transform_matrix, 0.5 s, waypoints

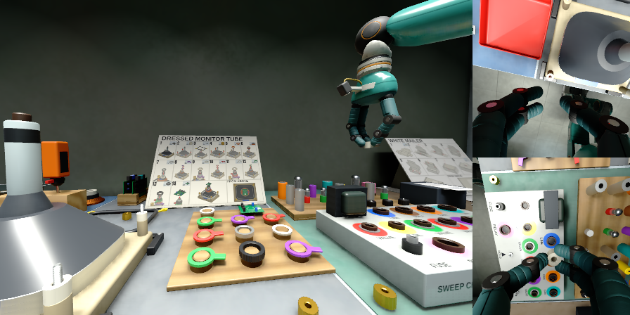R 514 -369 222, 0 0 -100, 100 2 0, 6, tips 0 -11 145, 12 12 146, -12 12 146. L 343 353 198, 0 1 -100, 18 -98 -1, 20, tips 0 19 145, 12 -18 147, -12 -18 146. Base. Head -7 2. Camera 183 -11 195, 99 -12 -4, -12 -99 0
right matrix: -0.022 1.000 0.004 0.514 1.000 0.022 0.000 -0.369 0.000 0.004 -1.000 0.222; gripper: 0.006; thumb: 0.000 -0.011 0.145; index: 0.012 0.012 0.146; middle: -0.012 0.012 0.146
left matrix: 0.984 0.177 0.001 0.343 0.177 -0.984 0.007 0.353 0.002 -0.007 -1.000 0.198; gripper: 0.020; thumb: 0.000 0.019 0.145; index: 0.012 -0.018 0.147; middle: -0.012 -0.018 0.146
base: 0.000 0.000 0.000
head: -0.121 0.036

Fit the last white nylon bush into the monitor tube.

right matrix: -0.022 1.000 0.004 0.524 1.000 0.022 0.001 -0.163 0.001 0.004 -1.000 0.213; gripper: 0.000; thumb: 0.000 0.000 0.140; index: 0.012 0.002 0.142; middle: -0.012 0.004 0.143
left matrix: 0.984 0.177 0.001 0.343 0.177 -0.984 0.007 0.353 0.003 -0.006 -1.000 0.198; middle: -0.012 -0.017 0.146
head: -0.120 0.037
